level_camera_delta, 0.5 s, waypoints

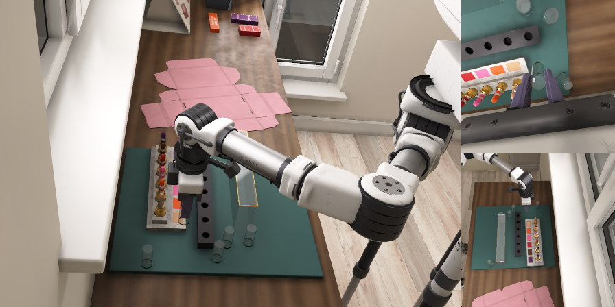R 9 790 768, -1 100 -1, 8 0 -100, 23. Base. Camera 1723, 8 63 77, 99 -13 0

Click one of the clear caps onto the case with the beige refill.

R452467554500500500477
